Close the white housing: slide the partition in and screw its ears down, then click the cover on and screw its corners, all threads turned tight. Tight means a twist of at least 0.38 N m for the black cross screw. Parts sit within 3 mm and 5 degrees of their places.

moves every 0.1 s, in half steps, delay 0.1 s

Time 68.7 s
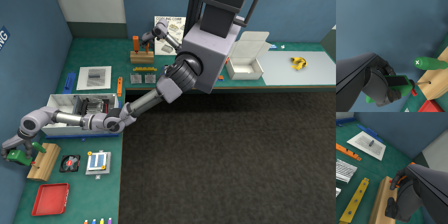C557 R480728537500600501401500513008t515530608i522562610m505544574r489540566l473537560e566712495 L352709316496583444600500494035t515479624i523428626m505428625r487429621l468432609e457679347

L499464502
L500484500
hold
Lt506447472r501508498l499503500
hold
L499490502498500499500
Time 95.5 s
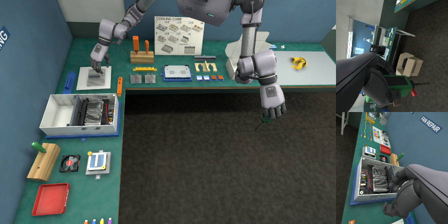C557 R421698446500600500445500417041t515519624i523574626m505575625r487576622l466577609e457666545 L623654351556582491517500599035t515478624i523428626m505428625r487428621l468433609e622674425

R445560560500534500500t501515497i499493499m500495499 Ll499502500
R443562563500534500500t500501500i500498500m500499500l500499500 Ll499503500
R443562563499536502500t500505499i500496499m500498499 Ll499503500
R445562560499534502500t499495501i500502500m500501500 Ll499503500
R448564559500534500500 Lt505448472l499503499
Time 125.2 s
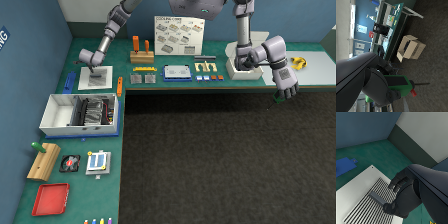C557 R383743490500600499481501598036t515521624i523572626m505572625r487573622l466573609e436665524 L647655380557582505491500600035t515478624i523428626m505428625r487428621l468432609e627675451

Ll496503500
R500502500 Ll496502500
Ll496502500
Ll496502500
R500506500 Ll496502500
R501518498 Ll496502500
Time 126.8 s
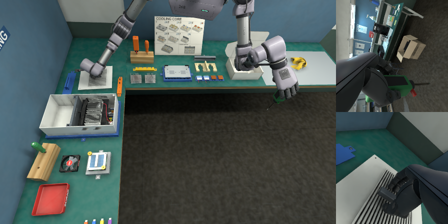C557 R382762491500600500486500599036t515521624i523573626m505572625r487573622l466573609e444673507 L647655380557582505491500600035t515478624i523428626m505428625r487428621l468432609e627675451

Ll497503499
Rt500504500i500495500m500497500r500497500l501497500 Ll497503499
Rt500506500i499494500m500495500r500495500l501495500 Ll496503500
Rt500506500i499493500m500495500l501495500 Ll496502500
Rt500505500i499493500m500495500r500495500l501495500 Ll496502500
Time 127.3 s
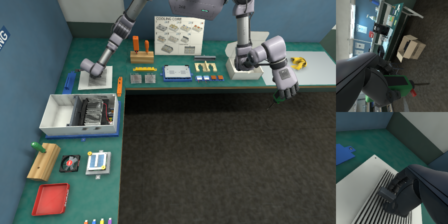C557 R382762491500600500486500599028t515526624i522568626m505569625r487569622l467569609e444673507 L647655380557582505491500600035t515478624i523428626m505428625r487428621l468432609e627675451

Rt500504500i499493499m500495500r500495500l501496500 Ll496502500
Rt500504500i499493499m500495500r500495500l501495500 Ll496502500
Rt500504500i499494500m500495500r500495500l501496500 Ll496502500
Rt500504500i500500499m500495500r500495500l501496500 Ll496503500
Rt500499500i500501500m500495500r500495500l501496500 Ll496503500
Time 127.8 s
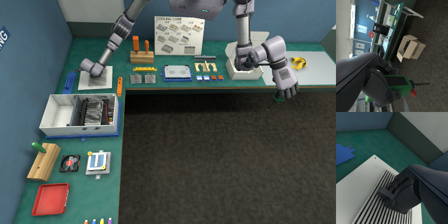C557 R382762491500600500486500599015t515531625i522560626m505562625r488562622l469563609e444673507 L647655380557582505491500600035t515478624i523428626m505428625r487428621l468432609e627675451

Rm500497500r500495500l501496500 Ll496503500
Rt502520493i499488497m500496498r500498499l501494500 Ll496503500
Rt505541481i498478491m500492495r500495498 Ll496503500
Rt508552466i498472485m500487492r501493497 Ll496503500
Rt509550467m500486492 Ll496503500
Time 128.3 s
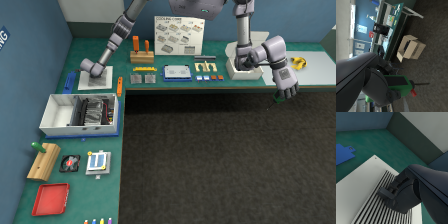C557 R382762491500600500486500599010t514534624i521558625m505559625r488559622l470555609e444673507 L647655380557582505491500600035t515478624i523428626m505428625r487428621l468432609e627675451

Ri498470484m500485492l500499500 Ll496503500
Ll496503500
Ll496503500
Ll496503500
Ll497503499
R500496500 Ll497503499
R500486500 Ll496503500
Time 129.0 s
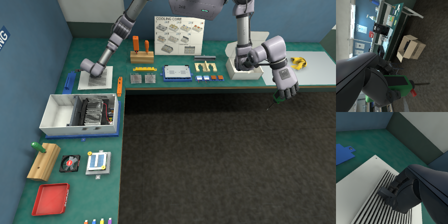C557 R382762491500600500486499599009t514534624i521558625m505559625r488559622l470554609e444673507 L647655380557582505491500600035t515478624i523428626m505428625r487428621l468432609e627675451

R500474500 Ll496502500
R499462502 Lt506448473l496502500
R498458499 Ll496502500
R498464499 Ll496502500
R500476500 Ll496502500
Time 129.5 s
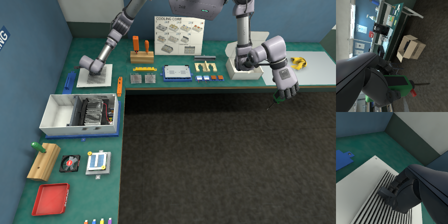C557 R382754491499600500486500599009t514535624i521558626m505559625r488559622l470554609e441670516 L647655380557582505491500600035t514478624i523428626m505428625r487428621l467432609e627675451

Ll496503500
Ll496503500
Ll496503500
Ll496503500
R499496497500496500500 Ll496503500
R502488494500490500500 Ll496503500
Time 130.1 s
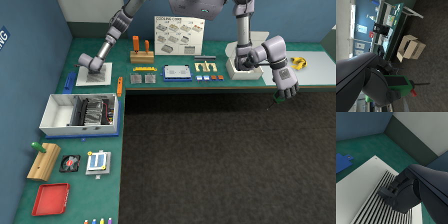C557 R382752491500600500486500599009t514535624i521559626m505559625r488559622l470554609e440670518 L647655380557582505491500600035t514478624i523428626m505428625r487428621l468432609e627675451

R502480489500482500500 Ll496503500
R504470483500472500500t509548469m500485493r501491496 Ll496503500
R506464480500464500500 Ll496503500
R507462478500462500500 Ll496503500
R507462478501462498500 Ll496503500
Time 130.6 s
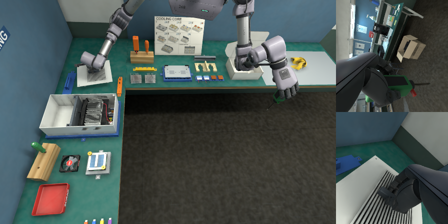C557 R383745488499600500463499593009t514534624i521558626m505559625r488559622l470554609e439667526 L647655380557582505491500600035t514478624i523428626m505428625r487428621l468432609e627675451

R507462478501462498500 Ll496503500
R507460478498462499500 Ll496503499
R507460478498460499500 Ll496503499
R505462477500462500500 Ll496503500
R506460476500462500500 Ll496502500
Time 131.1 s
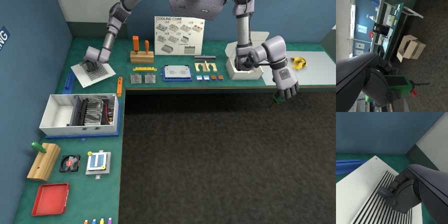C557 R385736483500600500436500577009t514534624i521558626m505559625r488558622l470554609e436663533 L647655380557582505491500600035t514478624i523428626m505428625r487428621l468432609e627675451

R507462478500462500500 Ll496502500
R507460478500462500500 Ll496502500
R508462477500462500500 Ll496502500
R509468472498462499500 Lr501509497l496502500
R509476468498460499500 Ll496502500
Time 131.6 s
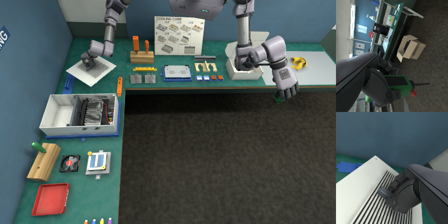C557 R387726477499600501413499550009t514534624i521558626m505559625r488558621l470554609e430653540 L647655380557582505491500600035t514478624i523428626m505428625r487428621l467432609e627675451

R511486462500462500500 Lt507448473r501508497l496502500
R515494455500462500500 Ll496502500
R517500452500462500500 Ll496502500
R514500452500462500500 Lr501507498l496502500
R515500450498462499500 Ll496502500
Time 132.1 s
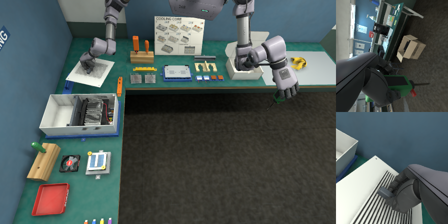C557 R390723465499600500401499512009t514534624i521558626m505559625r488558621l470554609e431654540 L647655380557582505491500600035t514478624i523428626m505428625r487428621l467432609e627675451

R514500452497462501500 Ll496502500
R514500452499462502500 Ll496502500
R514502452500462500500 Ll496502500
R515500450500460500500 Ll496502500
R515500450498460499500 Ll496502500
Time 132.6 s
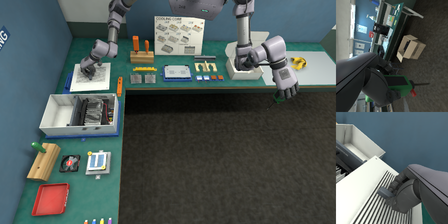C557 R394723452499600500403499477009t514534624i521559626m505559625r488558621l470554609e435660538 L647655380557582505491500600035t514478624i523428626m505428625r487428621l467432609e627675451

R515500450498462499500t510548469i497469483m500485492 Ll496502500
R514500452499464502500 Ll496502500
R515500450499462502500 Ll496502500
R516500453500462500500 Ll496502500
R514500452498460499500 Ll496502500
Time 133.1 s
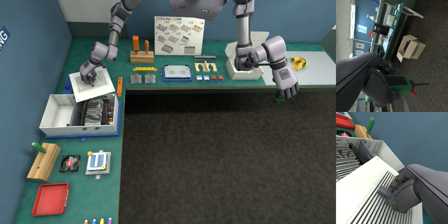C557 R398723439499600499417499445009t516534624i521559626m505558625r488557621l470554609e438665532 L647655380557582505491500600035t514478624i523428626m505428625r487428621l467432609e627675451

R515500450498462499500 Ll496502500
R515498450500462500500 Ll496502500
R515498450500462500500 Ll496502500
R515498450500462500500 Ll496502500
R515500450497462501500 Ll496502500
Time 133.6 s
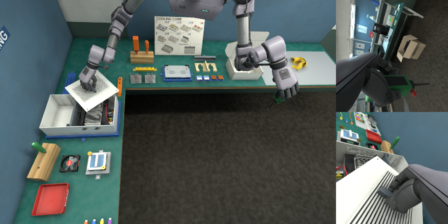C557 R403724426500600499441499419009t516534624i521559626m505558625r488557621l470554609e440668524 L647655380557582505491500600035t514478624i523428626m505428625r487428621l467432609e627675451

R515500450497462501500 Ll496502500
R515500450500460500500 Ll496502500
R514498449500460500500 Ll496502500
R515498448500460500500 Ll496502500
R517500449500462500500t507548469i497468482r500494497 Ll496502500
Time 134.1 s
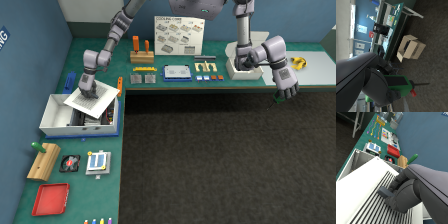C557 R406724414501600498470499405009t516534624i521559626m505558625r488557621l470554609e441670515 L647655380557582505491500600035t514478624i523428626m505428625r487428621l467432609e627675451

R515500450500462500500 Ll496502500
R513500454500462500500 Ll496502500
R511498457499468502500 Ll496502500
R510498466499474502500 Ll496502500
R507500478500484500500 Ll496502500
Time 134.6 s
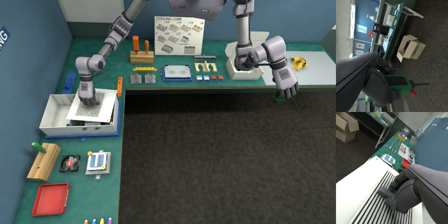C557 R410724401501600498505498400009t515534624i521558625m505558625r488558621l470554609e443671497 L647655380557582505491500600035t514478624i523428626m505428625r487428621l467432609e627675451

Ll496502500
Ll496502500
Ll496502500
R500498500 Ll496502500
R500500500500498500500 Ll496502500
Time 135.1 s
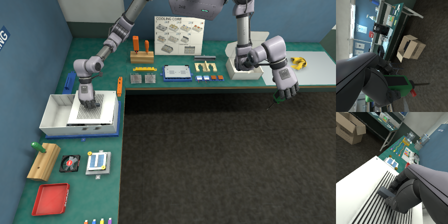C557 R411724399501600499510498401009t515534624i521558625m505558625r488558621l470554609e443671495 L647655380557582505491500600035t514478624i523428626m505428625r487428621l467432609e627675451

R500506500 Ll496502500
R500510500498498499500 Ll496502500
R500512500498496499500 Ll496502500
R500510500 Ll496502500
R498504499 Ll496502500
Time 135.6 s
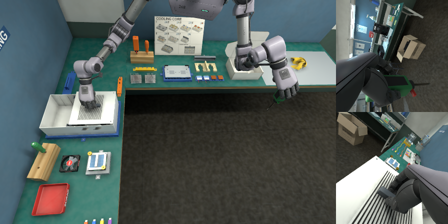C557 R411727399502600498513498401009t515534624i521558625m505558625r488558621l470554609e443671494 L647655380557582505491500600035t514478624i523428626m505428625r487428621l467432609e627675451

Lm500518493l497502500
Ll497502500
Ll497502500
R501500498 Ll497502500
R501506498501500498500 Ll497502500
R499510497 Lr500507499l497502500
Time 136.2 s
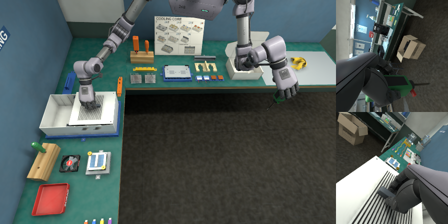C557 R411728399502600498513498401009t515534624i521558625m505558625r488558621l470554609e443671494 L647655380557582505491500600035t514478624i523428626m505428625r487428621l467432609e627675451

R498512499 Ll497502500
R500514500 Ll497502500
R500514500t508547470 Ll497503500
R501514498 Ll497503500
R502516501 Ll497503500
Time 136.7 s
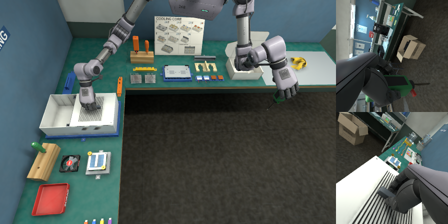C557 R410731399502600498513498401009t515534624i521558625m505558625r488558621l471554609e444671492 L647655380557582505491500600035t514478624i523428626m505428625r487428621l468432609e627675451

R502518501 Ll497503500
R503522502 Ll497503500
R502526504t508549467i498471484m500486493r500495498 Lr500508498l497503500
R502530504 Ll497503500
R503530502 Lt507448472l497503500
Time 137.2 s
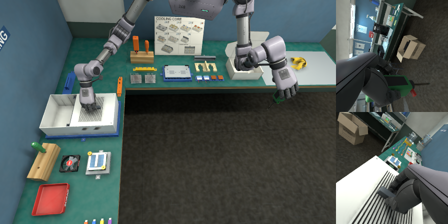C557 R410732399502600498513498401009t515534624i521558625m505558624r488558621l471553609e445671492 L647655380557582505491500600035t514478624i523428626m505428625r487428621l468432609e627675452

Ll497503500
Ll497503500
Ll497503499
Ll497503499
R502526504 Ll496503500
R502516504 Ll496502500
R502506504 Ll496502500
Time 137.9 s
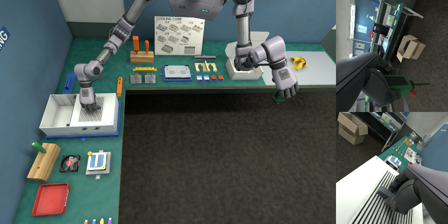C557 R410732399502600498513498401009t515534623i521558625m505558624r488557620l471553609e445671492 L647655380557582505491500600035t515478624i523428626m505428625r487428621l468432609e627675451

R503496502 Ll496502500
R503490502 Ll496502500
Ll496502500
Ll496502500
Ll496502500
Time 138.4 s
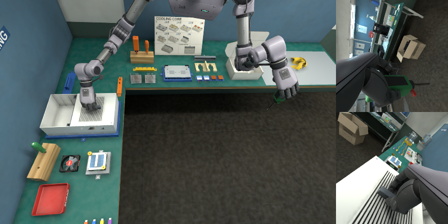C557 R411731399503600499513498401009t514534623i521559625m505559625r488558621l471554609e444671493 L647655380557582505491500600035t514478624i523428626m505428625r487428621l467432609e627675451

Ll496502500
R499494497t504530487i499482493m500491496r500497499 Ll496503500
R499498497t500503500i500498500m500499500r500499500 Ll496503500
R498500499t500499500i500501500m500501500r500501500 Ll496503500
Rl500501500 Ll496503500
Rt500501499i500501500m500501500r500502500l500502500 Ll496503500
R500500500t500500499l499502500 Ll496503500
Rt499497499i500504499m500505499r500504500l499505500 Ll496503500
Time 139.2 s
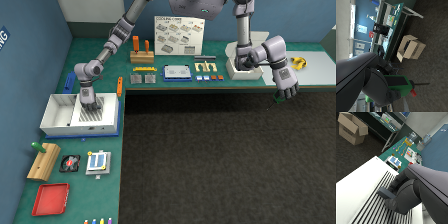C557 R411731399503600498513498401015t515531624i522561626m505560625r488560621l470555609e444671493 L647655380557582505491500600035t515478624i523428626m505428625r487428621l468432609e627675451

Rt500493500i501508499m500508500r499508500l499507500 Ll496503500
Rt500494501i501506500m500506500l498510500 Ll496503500
Rt501498501r500503500l498508500 Ll496503500
Rl499506500 Ll496503500
R500496500 Ll496503500
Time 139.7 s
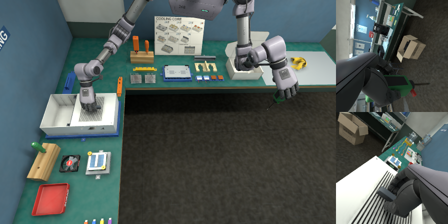C557 R411731399502600498513498401027t515525624i522568626m505567625r487568621l468567609e444671493 L647655380557582505491500600035t515478624i523428626m505428625r487428621l468432609e627675451

R500486500 Ll496503500
R500480500 Ll496503499
R501478498r500501500 Ll496503499
R501482498 Ll496503500
R501488498 Ll496502500
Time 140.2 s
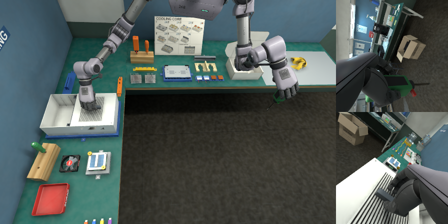C557 R411727399502600498513498401027t515526624i522568626m505567625r487568621l467568609e443670494 L647655380557582505491500600035t515478624i523428626m505428625r487428621l468432609e627675451

Ll496502500
R500500500 Ll496502500
Ll496502500
Ri500501500 Ll496502500
Rt500492502i501509502m500492495r500496499l500499500 Ll496502500
Rt500479502i502523502m500479478r501481487l502488496 Ll496502500
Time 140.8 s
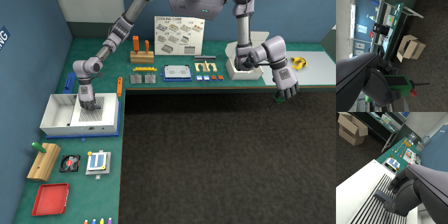C557 R411726399502600498513498401027t515526624i522569626m505567625r487568621l467568609e443670494 L647655380557582505491500600035t514478624i523428626m505428625r487428621l467432609e627675451

Rt500469500i503531500m500478463r502474469l505473482 Ll496502500
Rt500471497i502526497m500489462r501478455l505472463 Ll496502500
Rm500497475r500493464l502485461 Ll496502500
Rr500499482l500497473 Ll496502500
Rm500499495r500499494l500500490 Ll496502500
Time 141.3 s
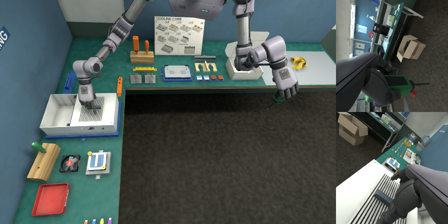C557 R411726399502600498513498401071t515489623i526605625m505544577r489540570l473537565e443670494 L647655380557582505491500600035t514478624i523428626m505428625r487428621l467432609e627675451

Rr500500496l500500495 Ll496502500
R502500508500502500500t500503501i499494501 Ll496502500
R505502525500506500500t500506501i499491501r500501498 Ll496502500
R511504550500514500500t500509501i499489500 Ll496502500
R519504577500522500500t500510500i499490499 Ll496502500
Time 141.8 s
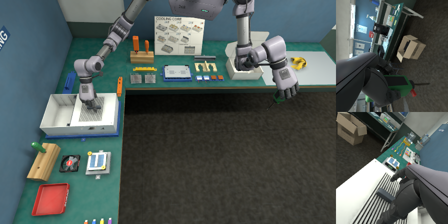C557 R412726404502600498508498400060t515494624i525595626m505543575r489540566l473537560e442671501 L647655380557582505491500600035t514478624i523428626m505428625r487428621l467432609e627675451

R523504596502528501500t500510499i499490494 Ll496502500
R526506603501528498500t500510494i499490490 Ll496502500
R526504603501528498500t500510489i499491487 Ll496502500
R526504603500528500500t500510486i499492490 Ll496503500
R526504603500530500500t500510490i499491495 Ll496503500
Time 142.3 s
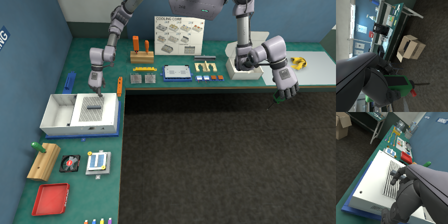C557 R418727431501600499483499402033t515512613i524577611m505543575r489540566l473537560e438664534 L647655380557582505491500600035t514478624i523428626m505428625r487428621l467432609e627675451

R527506606501530498500t500510495i499491498 Lm500517494l496502500
R525506605501530498500t500510499i499490500 Ll496502500
R525506602500530500500t500510500i499495500 Ll496503500
R525510595500530500500t500509500i499495500 Ll496503500
R521520582501532498500t501499499i500497499 Ll496503500
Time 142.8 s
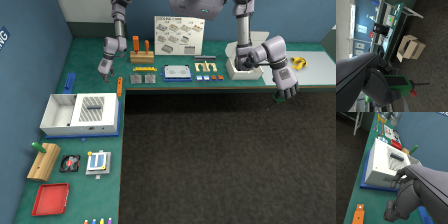C557 R425729458501600498457499410012t515528609i523565610m505543575r489540566l473537560e437649556 L647655380557582505491500600035t515478624i523428626m505428625r487428621l468432609e627675451

R514532564503534499500t501507496i499488494m500500497r500500498l500501498 Ll496503500
R510542547502536501500t500496500i500499500m500501500r500500499l500501500 Ll496503500
R509548534502538501500t499500501i500502502m500500501r500500501l500500501 Ll496503500
R509550527500538500500t499499501i500502502m500500501r500500501 Ll496503500
R509550527500536500500t501512495i499489494m500500498r500500498l500500498 Ll496503500
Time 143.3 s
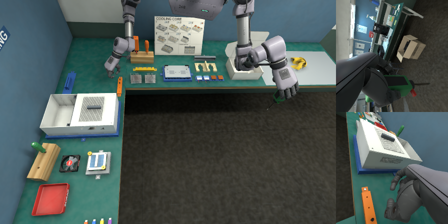C557 R428739470501600499430500429009t515528608i522562609m505543574r489540566l473538560e455659563 L647655380557582505491500600035t515478624i523428626m505428625r487428621l468432609e627675451

R509552530502536501500t500502500i500501500m500501500r500501500l500500499 Lr500507498l496503500
R508550529502536501500m500500501r500500501l500500501 Ll496503500
R507548526502534501500l500500501 Ll496503500
R505540522500528500500 Ll496503499
R505532515501520498500 Ll496503499
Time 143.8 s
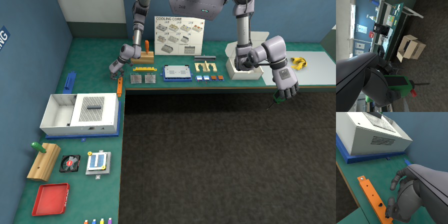C557 R430752477500600500411500454008t515530608i522562609m505544574r489540566l473538559e471669560 L647655380557582505491500600035t515478624i523428626m505428625r487428621l468432609e627675451

R502520508 Ll496503500
R499510502502504501500 Ll496502500
R500504500 Ll496502500
R501502498500500500500 Ll496502500
Ll496502500
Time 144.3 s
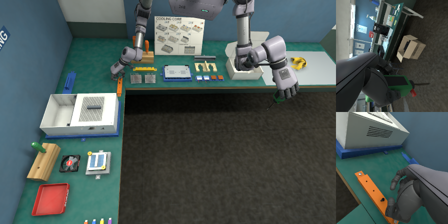C557 R430755478500600500409500458008t515530608i522562609m505544575r489540566l473538559e473670559 L647655380557582505491500600035t514478624i523428626m505428625r487428621l468432609e627675451

Ll496502500
Ll496502500
R500506500 Ll496502500
R500518500 Ll496502500
R500530500 Ll496502500
R499536497 Ll496502500
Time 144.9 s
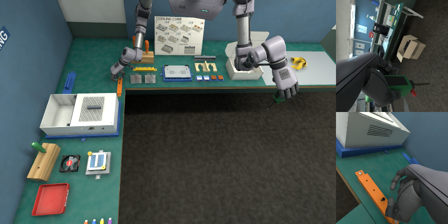C557 R430757479500600501409500458008t515530608i522562609m505544575r489540566l473538559e474671558 L647655380557582505491500600035t514478624i523428626m505428625r487428621l467432609e627675451

R500534500 Ll496502500
R500526500 Ll496502500
R500516500 Ll496502500
R500508500 Ll496502500
Ll496502500
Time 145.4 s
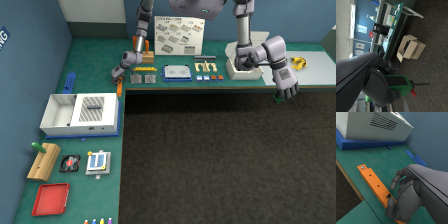C557 R430764478500600500409500458008t515530608i522562609m505544575r489540566l473538559e476674555 L647655380557582505491500600035t514478624i523428626m505428625r487428621l467432609e627675451

Ll496502500
Ll496502500
Ll496502500
Ll496502500
Ll496502500
Ll496502500
R499500497 Ll496502500
Ll496502500
Ll496502500
R500502500 Ll496502500
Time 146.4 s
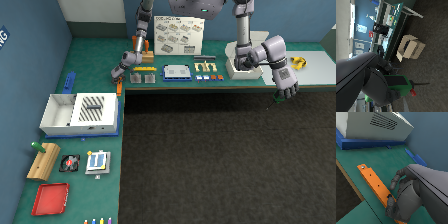C557 R430765478500600500409500458008t515530608i522562609m505544575r489540566l473538559e476674554 L647655380557582505491500600035t514478624i523428626m505428625r487428621l467432609e627675451

Ll496502500
Ll496502500
Ll496502500
Ll496502500
Lr500507499l496502500
Rt500505500i500498501 Ll496502500
Rt500506500i499496501 Ll496503500
Ri499495500 Ll496503500
Rt500503500i499494500 Ll496503500
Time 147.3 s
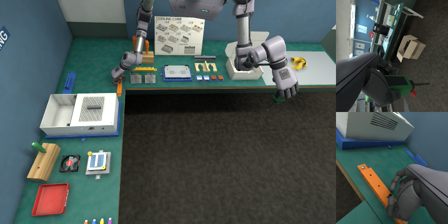C557 R430765478500600500409500458002t515535608i522560610m505544575r489540566l473538559e476674554 L647655380557582505491500600035t514478624i523428626m505428625r487428621l467432609e627675451

Rt500502500i499495500 Ll496503500
Rt500502500i499495500 Ll496503500
Rt500499499i500499499 Ll496503500
Rt501502498i500497497m500500498r500500498l500500499 Ll496503500
Rm500500497r500500497l500500497 Ll496503500
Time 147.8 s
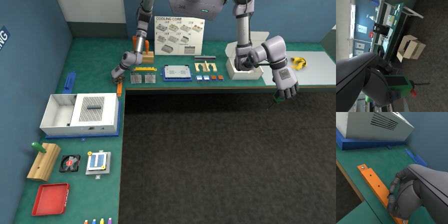C557 R430765478500600500409500458000t515536608i521554610m505544574r489540566l473538559e476674554 L647655380557582505491500600035t514478624i523428626m505428625r487428621l468432609e627675451

Rt501504499i500497499m500500497r500500497 Ll496503500
Rm500500497r500500497l500500498 Ll496503500
Rm500500497r500500497l500500498 Ll496503500
Rt501503499m500500497r500500497l500500498 Ll496503500
R500500500m500500497r500501498l500501498 Lt508448472l496503500
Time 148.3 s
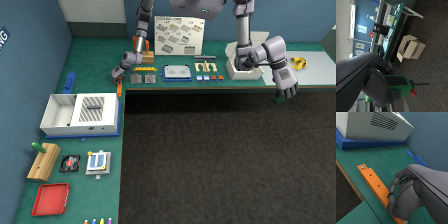C557 R430765478500600500409500458000t515536608i521554610m505544569r489540561l473538555e476674554 L647655380557582505491500600035t514478624i523428626m505428625r487428621l468432609e627675451

R500494500 Ll496503499
R502488501 Ll496503499
R504482505m500500499r500501499l500501499 Lr500507498l496502500
R506480509 Lt506448472l496501500
R508482513 Ll496502500
